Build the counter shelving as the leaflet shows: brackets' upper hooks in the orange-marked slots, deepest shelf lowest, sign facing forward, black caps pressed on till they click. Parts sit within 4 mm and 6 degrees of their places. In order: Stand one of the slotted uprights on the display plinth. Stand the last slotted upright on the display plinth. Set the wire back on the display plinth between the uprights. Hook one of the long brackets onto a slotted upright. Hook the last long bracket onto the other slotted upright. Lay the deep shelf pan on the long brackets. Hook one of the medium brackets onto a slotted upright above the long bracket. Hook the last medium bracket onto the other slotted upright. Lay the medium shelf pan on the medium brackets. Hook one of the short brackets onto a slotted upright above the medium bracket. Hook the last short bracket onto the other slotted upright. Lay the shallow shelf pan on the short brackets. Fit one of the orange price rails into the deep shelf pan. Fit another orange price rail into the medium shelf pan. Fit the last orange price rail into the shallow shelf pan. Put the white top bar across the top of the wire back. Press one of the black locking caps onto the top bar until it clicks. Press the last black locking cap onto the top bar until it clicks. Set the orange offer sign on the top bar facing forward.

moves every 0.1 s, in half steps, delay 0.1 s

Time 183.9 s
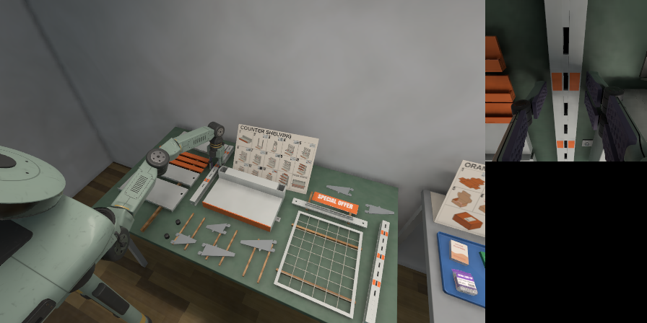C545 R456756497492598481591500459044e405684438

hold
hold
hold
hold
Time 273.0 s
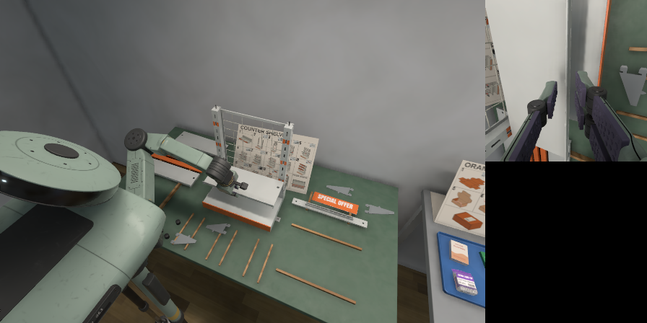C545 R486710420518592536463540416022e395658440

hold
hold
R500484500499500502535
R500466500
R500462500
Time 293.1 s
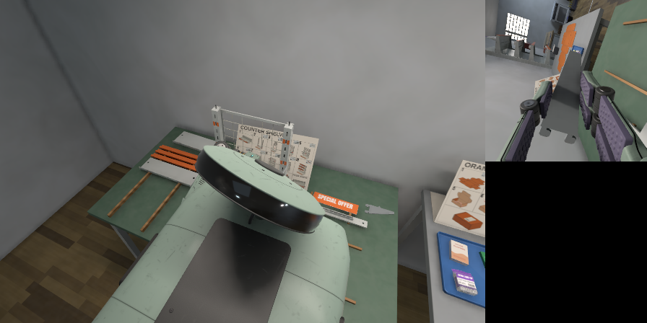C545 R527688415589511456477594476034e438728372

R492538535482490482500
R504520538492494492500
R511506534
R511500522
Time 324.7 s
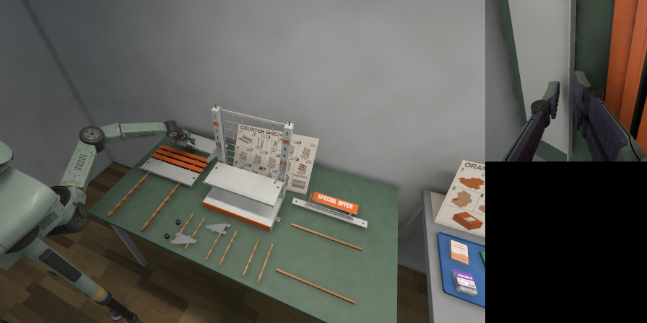C545 R417750540523586546461551423016e332672463

R507530512
R507526512
R506514514
R506504514
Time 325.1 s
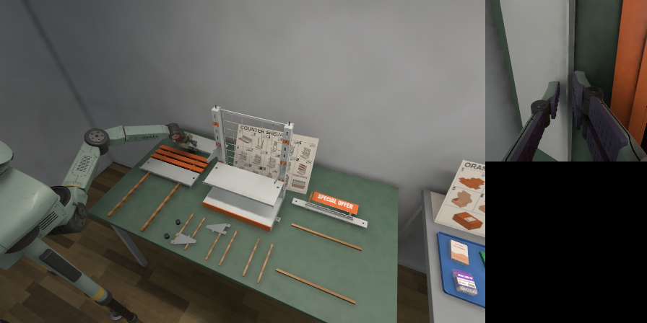C545 R418755543523586546461552424016e335677463

R507500512
R506500510
R502506507
R502512501
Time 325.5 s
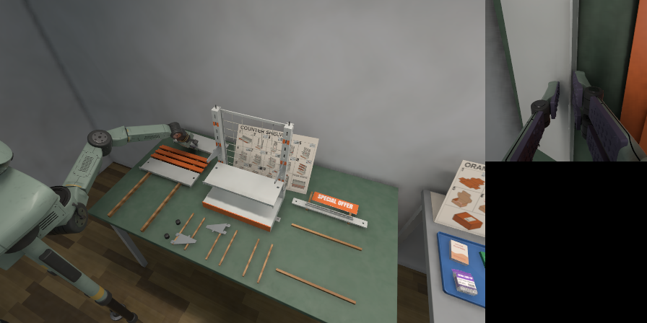C545 R419755545523586546461552424016e337678464

R500516500
R502514501
R499508502
R500504500
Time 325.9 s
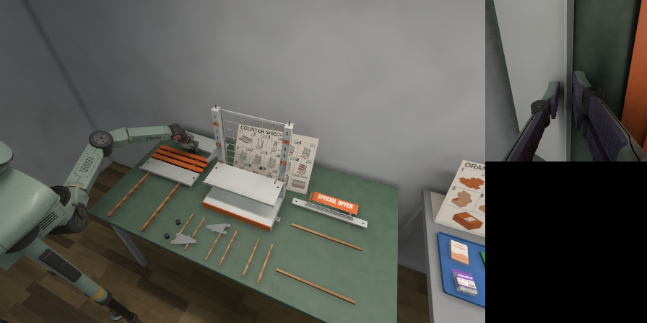C545 R420758545523586547461552424016e337680464

hold
R500500500500500500484
hold
R500500500
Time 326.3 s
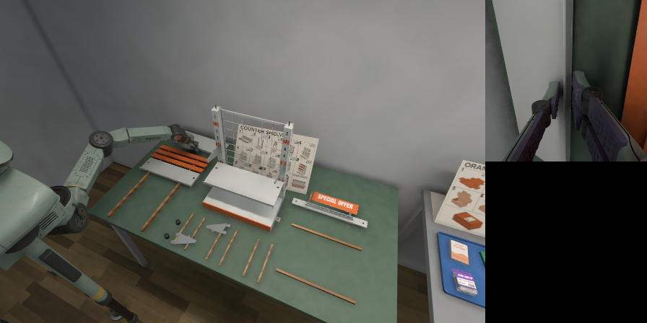C545 R420758545523586546461552424009e337680464

hold
hold
hold
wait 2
R500492500
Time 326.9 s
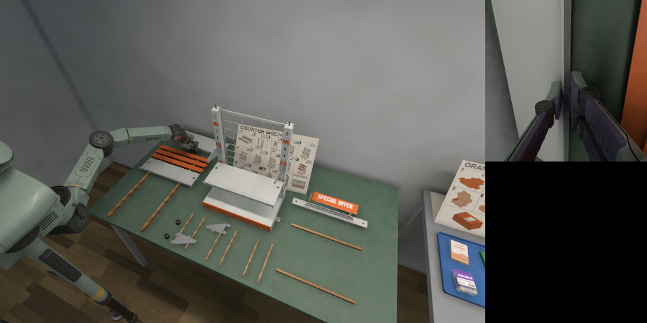C545 R420758545523586546461552424009e337680464

R500478500
R500460500
R500446500
R500446500502500499500
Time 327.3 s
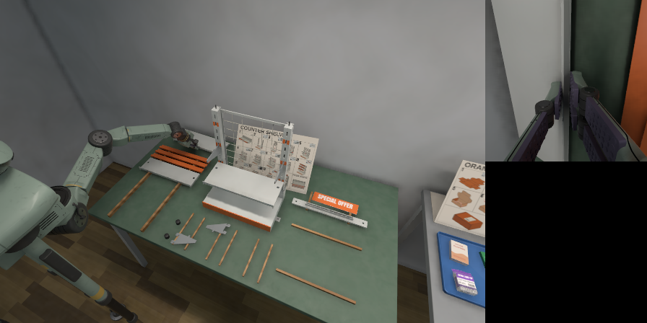C545 R420752545522586546461551423009e336676463

R500456500
R500470500
hold
hold
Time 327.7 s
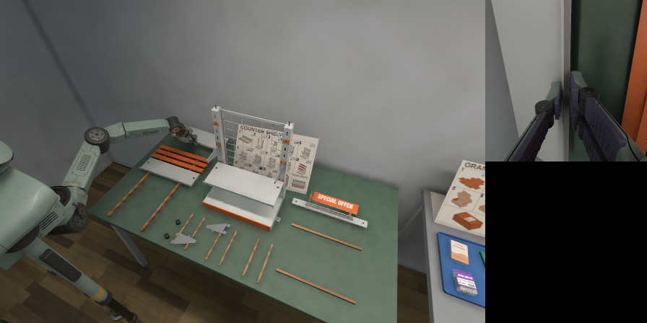C545 R420745545523586546461551423009e336673463

hold
hold
R500496500502500499500
hold
R501496502
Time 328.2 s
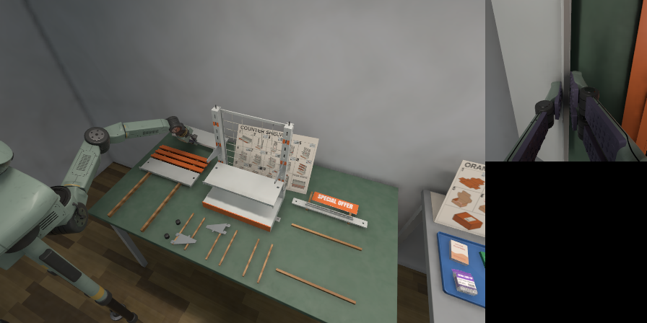C545 R420746545523586547462552424009e336673463

hold
R500498500
hold
R499494498502500499500
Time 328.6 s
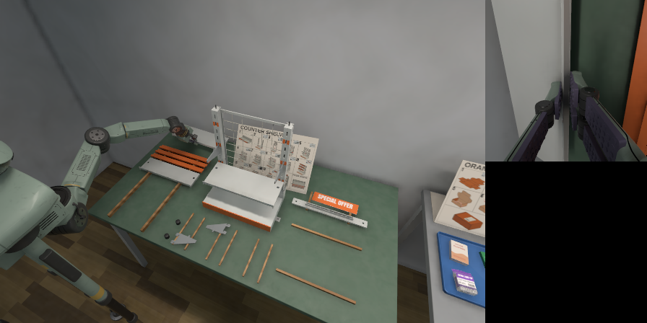C545 R420746545523586546462552424009e336674463

R493480479507500498500
R487462459512500495500
R479444440516502494500
R476440429516504494500e425456479
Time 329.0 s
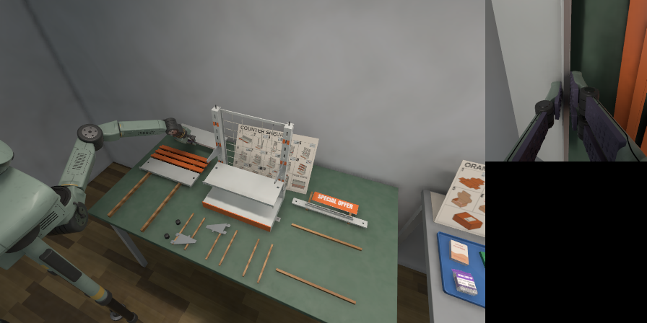C545 R417739538525581553463558428009e328664460

R475436418518504495500e408488480
R474426409519502493500e404502479
R475422406519500491500e413508478
R475420404519500491500e425498473
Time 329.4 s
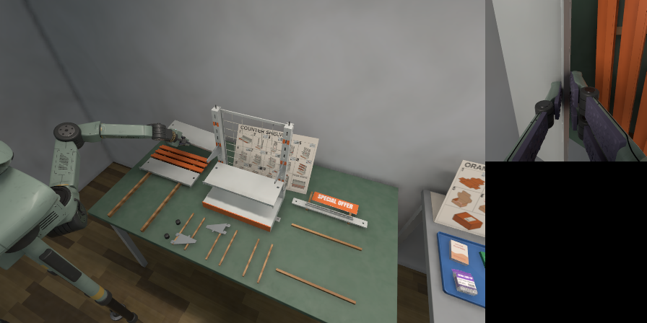C545 R412724520529572563465569437009e309663456

R478424402517500490500e434506475
R480424401515498492500e446500477
R483428400511496491500e463486477
R486428394511496491500e472490482
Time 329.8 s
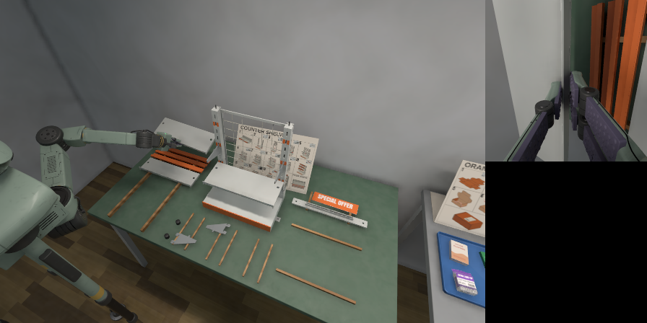C545 R407709499532563570471577444009e297661450

R491430392507494490500e486500492
R495434391503492490500e503490497
R501442392496490491500e521486506
R509448388491486489500e546496521
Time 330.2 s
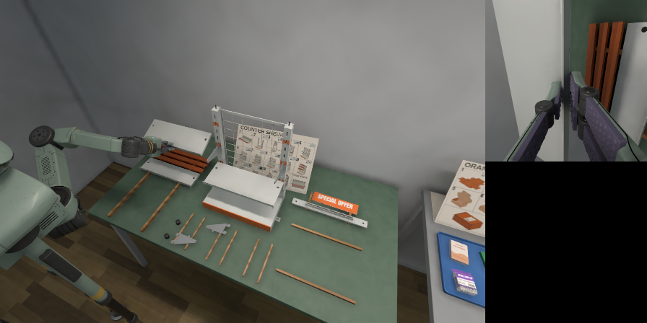C545 R406696476532560573479580444009e297659449

R521456381483484487500e576486526
R534464385479482488500e595466523
R555470393476484491500
R576474401474488495500
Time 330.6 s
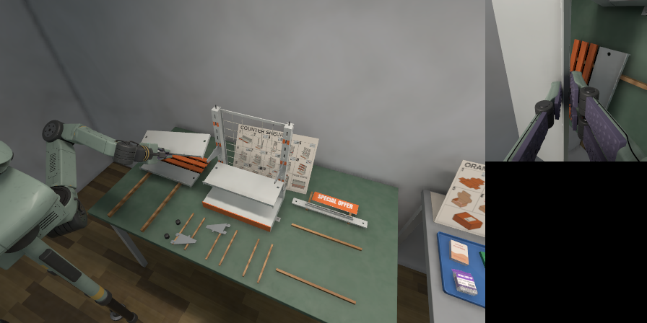C545 R412688452528568567494571430009e316653454

R592478416479494500500
R602482427484500504500
R611484438488506505500
R618484448490508506500e632502487
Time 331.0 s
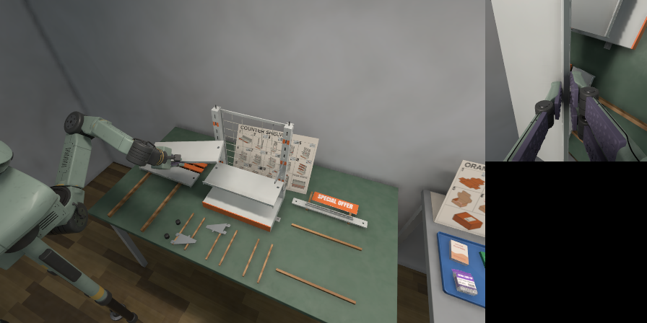C545 R433685437525578558493561421009e343644452

R618486458494510507500e632526487
R620492465495512509500e624518475
R623492470497514510500e613506461
R623490476499516510500
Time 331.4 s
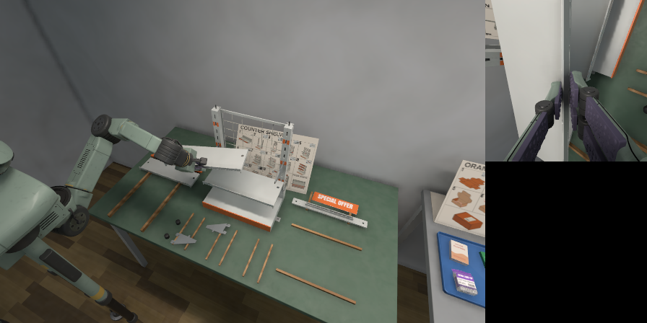C545 R458683429522583551483555419009e370648446

R624492481501518511500
R620494486501518511500
R607496491502516509500
R585502499503512505500
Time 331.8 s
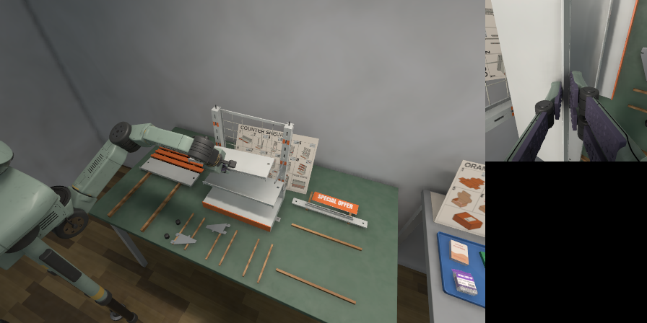C545 R483682426520585548468552421009e390649434

R555512511504508501500
R528518520
R508514517
hold
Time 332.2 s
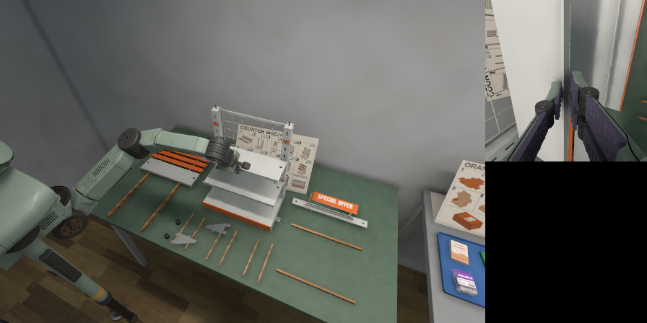C545 R490686428521585548465552422009e395652431

hold
hold
R498500499
R497504497
R497508497502498499500
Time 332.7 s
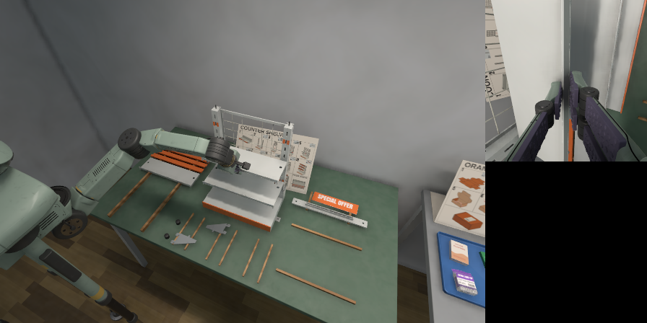C545 R490686428521585548465552422009e395652431

R499510498
R500512500502500501500
R500510500
R501508502
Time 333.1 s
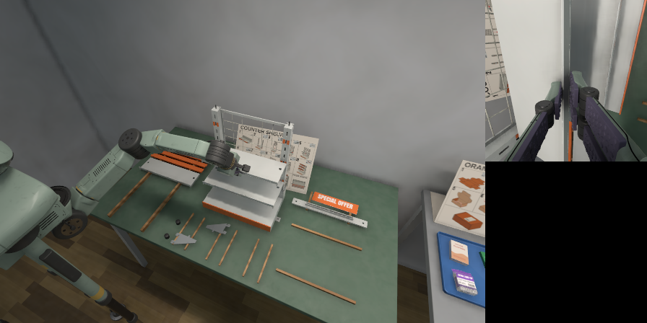C545 R490689428521585548465553423009e395653432

R501504504
hold
hold
hold
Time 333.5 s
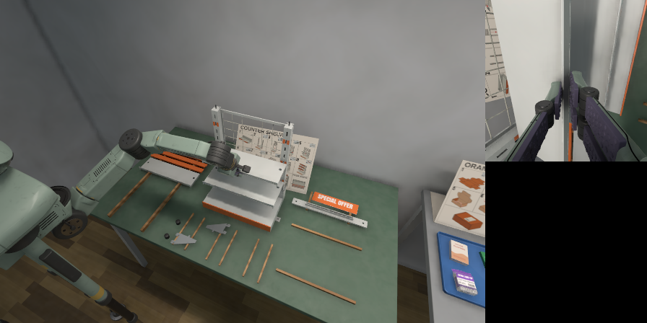C545 R490690429521585549465553422009e395654432

R500500500500500500513
hold
hold
hold
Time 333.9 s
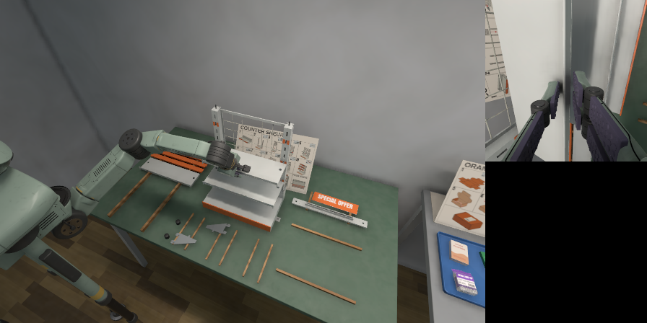C545 R490690429521585548465553422022e395654432

R500502500
hold
R497490495
R492472483
R490460476
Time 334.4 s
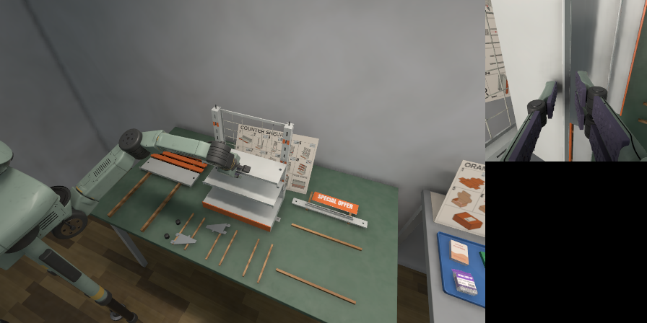C545 R490689428521585549465553422022e395652432

R492460477
R494472484
hold
hold
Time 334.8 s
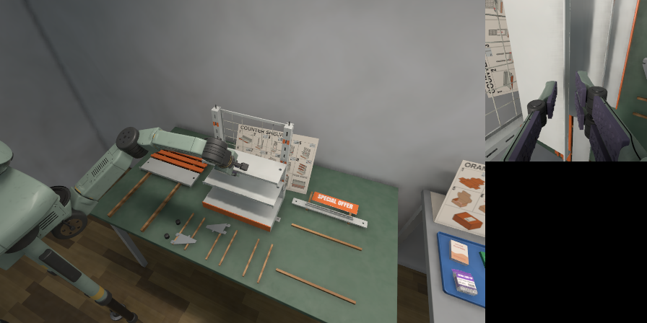C545 R488681424521585549465553423022e395649429

hold
hold
hold
R482514489494496500528
R461530475487492501500
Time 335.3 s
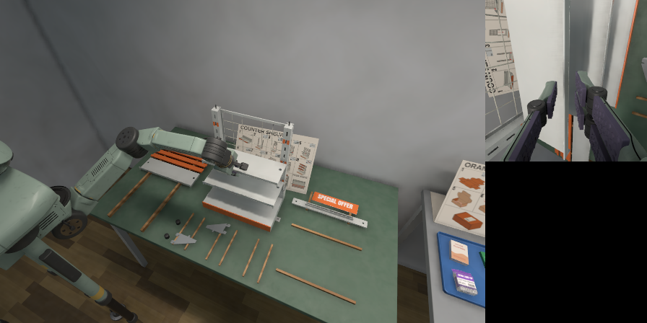C545 R487683423520586547466551421022e394650430

R440550462481486501500
R426562452477482502500e473532544
R415576447472480503500
R414584445472480504500
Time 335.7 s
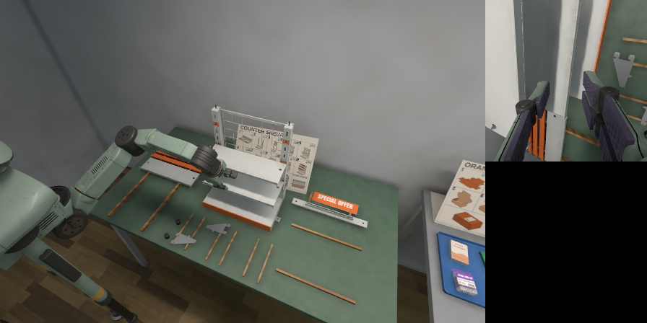C545 R472695413515592536475538411049e388655439

R418590446471480506500
R422594445473480507500
R423602447475480508500
R427602450477482506500
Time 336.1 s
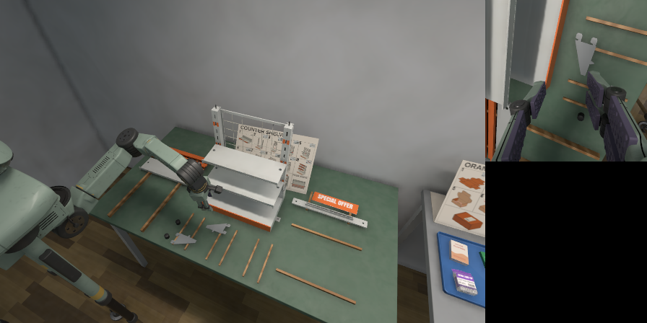C545 R456715402508598520488521403050e382666448

R432602454477482506500
R432604454477482508500e475574530
R441596458481486507500e481570522
R448584463484488506500
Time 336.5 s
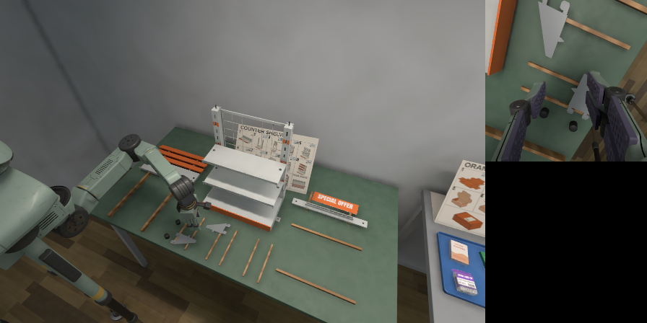C545 R442736393502600506499506400050e378680454

R462562473488490505500
R474540482491492504500
R488520492
R496506499
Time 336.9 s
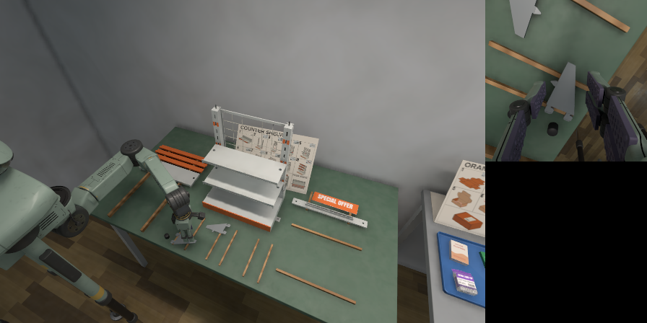C545 R436745389500600500504500400050e375686456

hold
hold
R500520500
R500540500
R501550498
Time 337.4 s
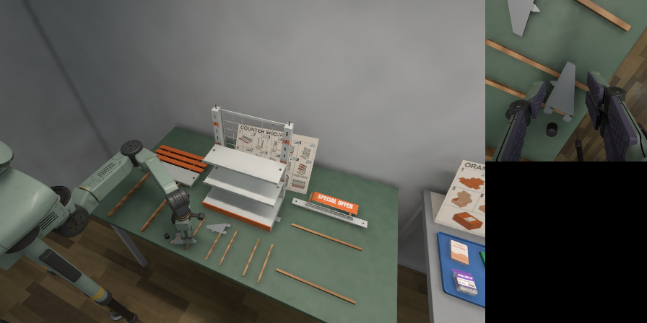C545 R436748389500600500504500400050e375688456

R501544498
R500534500
R500528500
R500516500
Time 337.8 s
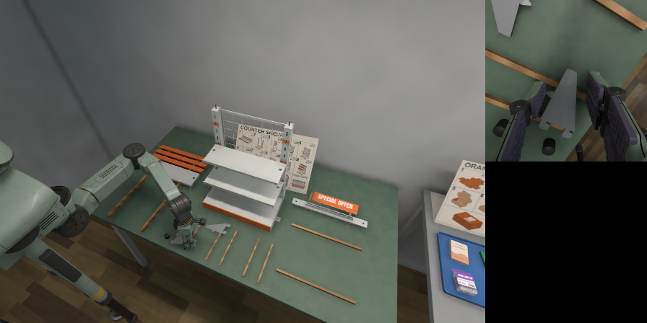C545 R436757389500600500504500400050e375692456

hold
hold
R500500500500502500465
hold
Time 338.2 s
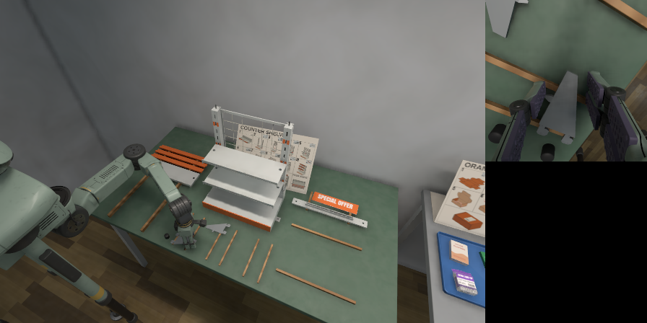C545 R436758389500600500504500400050e375692455

R500500500500500500500
hold
hold
hold
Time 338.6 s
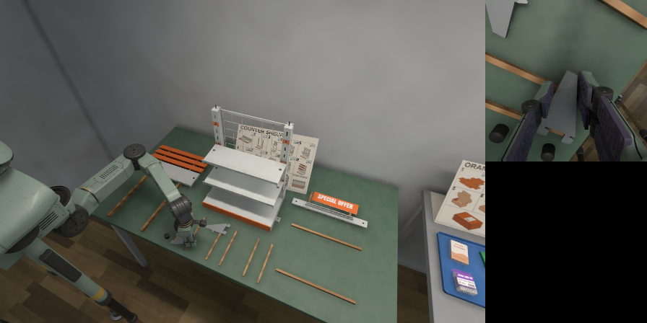C545 R436758389500600500504500400028e375692455

hold
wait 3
R500500500
R500488500
R500474500
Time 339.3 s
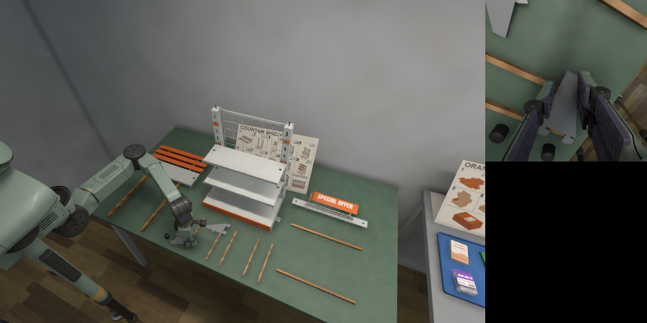C545 R436758389500600500504500400027e375692455

R500456500
R500450500
R500454500
R500466500e500490500
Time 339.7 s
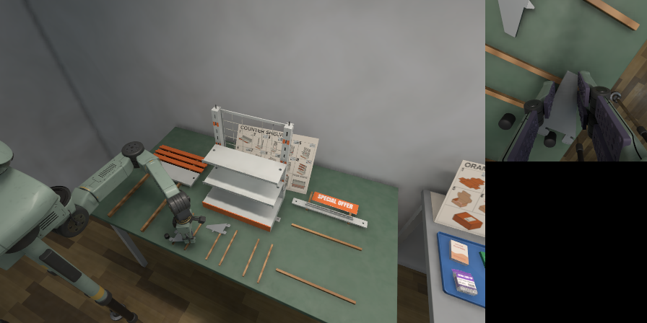C545 R436749389500600500504500400027e375687456

R500482500
hold
hold
hold
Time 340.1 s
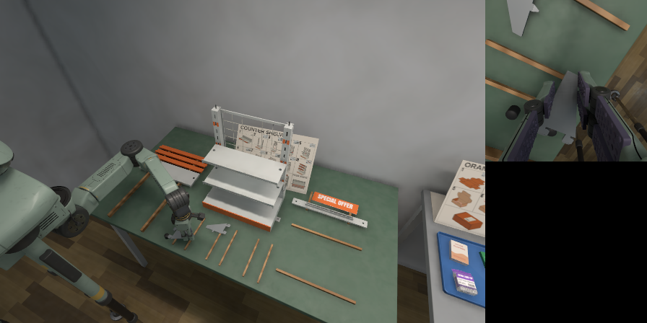C545 R436745389500600500504500400027e375687455

hold
R508492500498504491500
R515482500497510481500
R521472498496514472500
R526466497495518465500
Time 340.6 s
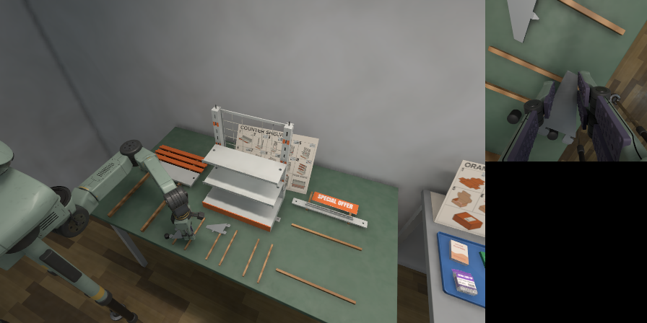C545 R438743389509600499499499400027e372687457

R534456497494524457500
R541446495494528448500
R547436495493530442500
R551430496495532438500
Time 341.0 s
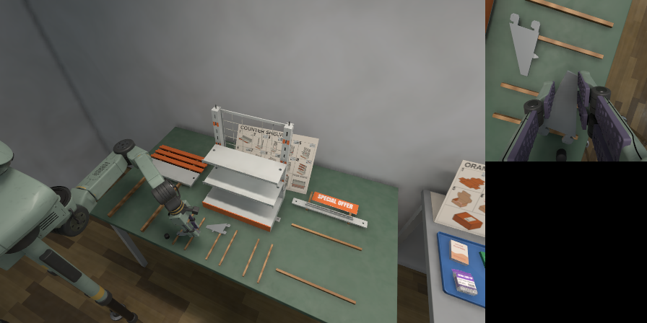C545 R446733388539591490481498402027e360691461

R555422495496532439500
R557416495498532439500
R562408495500534440500
R564400495504532441500
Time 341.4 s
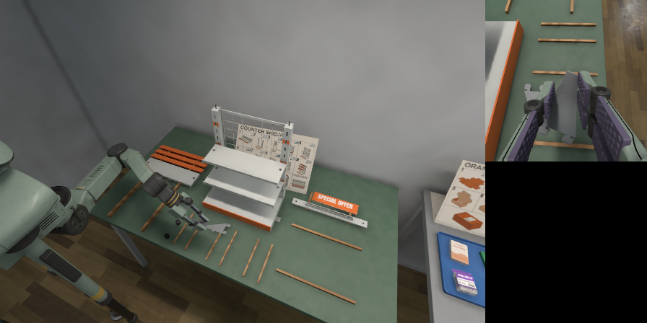C545 R457716387570567475459509409027e351700463

R566398496510526449500
R569394497515522452500
R574398504520518458500
R579406516522516460500
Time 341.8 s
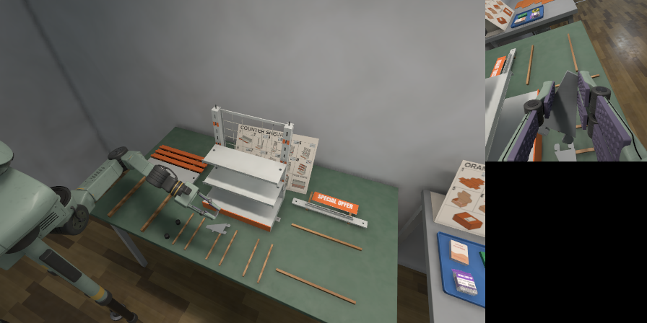C545 R471695386584541465450533420027e356700462

R587414531525514463500
R590426542525510463500
R597434552527510462500
R596446556527508464500
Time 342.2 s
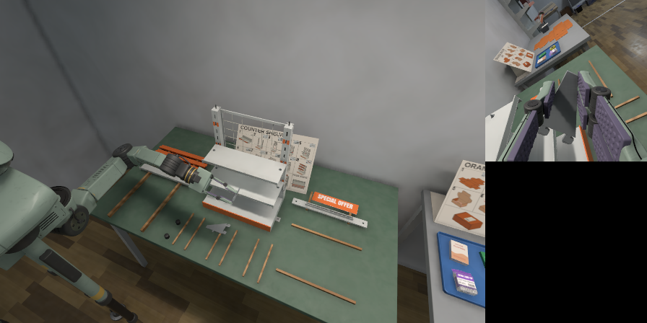C545 R490677393589524463456559433027e364694460

R597452563526506466500
R597456567526506468500
R595462568525506470500
R596466571523504469500
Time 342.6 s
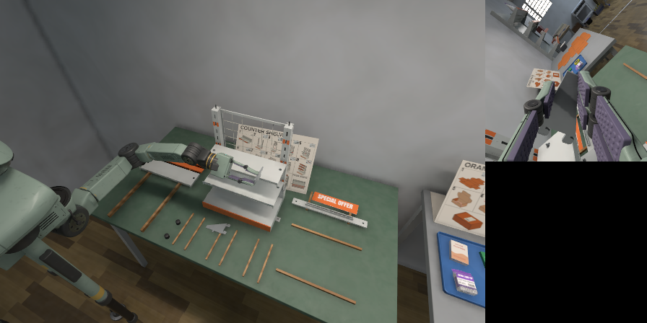C545 R510667405591510460469580449027e375693455

R580478568517502476500
R563488564513500483500
R541494553507500490500
R525500538
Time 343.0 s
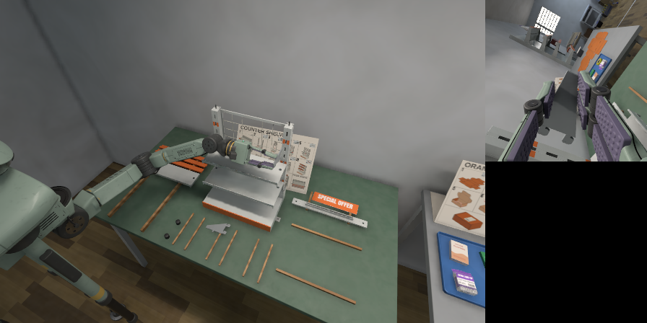C545 R525663419591500459482590460027e388700448

R512502522
hold
hold
hold
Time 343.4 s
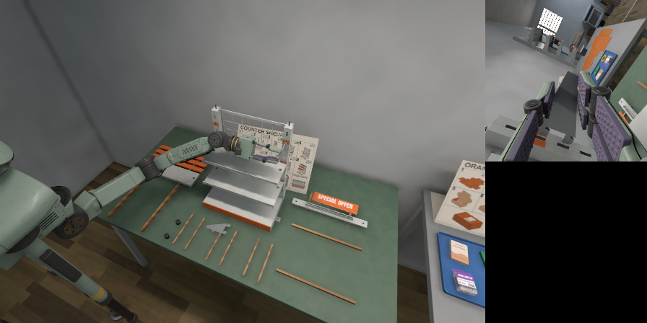C545 R528663423591500459482590460027e389701446

hold
R499498502498500501500
R498498506496500501500
R501498511
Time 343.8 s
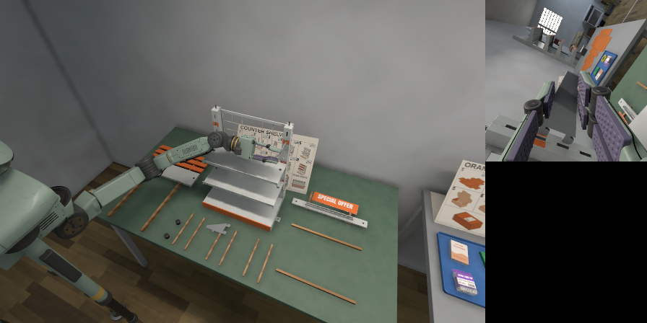C545 R527662423591500459482589459027e389700447

R503500513
R505500512
R506500514
hold
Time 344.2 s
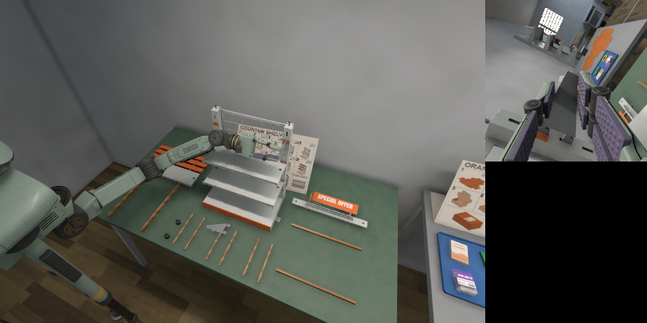C545 R528662426591500459482589458027e390701446

R501500504500498500500
R500500500
hold
R501500502
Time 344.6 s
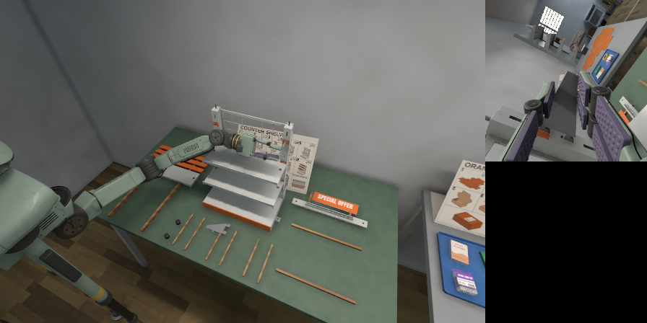C545 R529662427592500460482589458027e390700446

R506500514
R510500524
R508500517
R504504507
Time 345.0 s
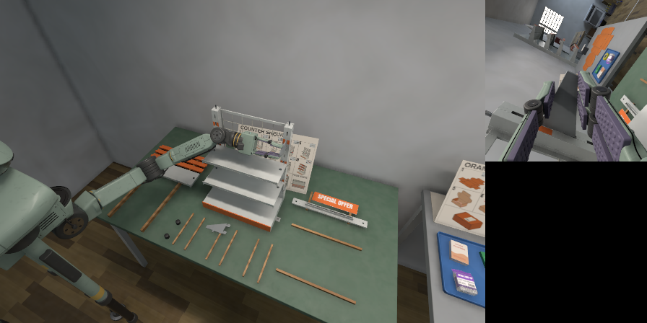C545 R530662429591500459482589458027e392700444

R501510504
R501514504
R501514504
R499512502
